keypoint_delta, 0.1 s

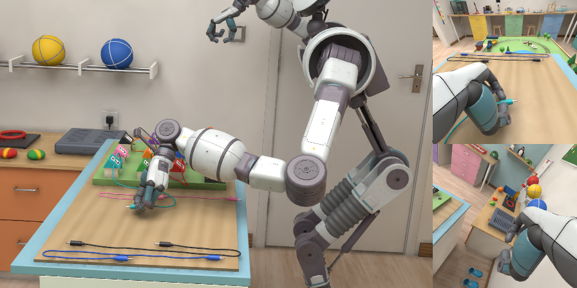R 33 286 2571, 0 100 0, -100 0 9, 8, tips 24 39 134, 26 79 135, 9 55 93. L -202 664 1542, -46 88 -15, -33 -1 94, 0, tips 24 -45 133, 27 -72 135, 9 -56 79. Base. Camera 688, 1 28 96, 100 -5 0

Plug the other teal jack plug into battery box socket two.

R500500500505501500496501501t500499499i500500501m500499500 L504474504502502508500501507t501498499i500503499m500500500 B500500500
